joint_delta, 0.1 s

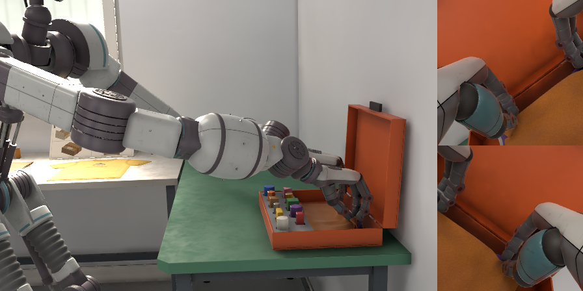R joints 97 9 -95 58 44 -22 42, 952 178 53, 28 20 -94, 76 55 34, 0, tips 22 49 152, 30 68 154, 6 67 153. L joints 58 39 -37 92 6 -59 55, 881 330 54, 33 8 -94, -91 -25 -34, 0, tips 20 -52 152, 29 -67 154, 6 -64 153. Torso joints 468. Camera 1138 -1027 461, -41 89 -18, 91 42 -4

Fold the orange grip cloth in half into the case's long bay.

R516495474495541495489500t500506498i500494498m500499499 L499500500499500501500500t503494498i500506498m500501499 T501
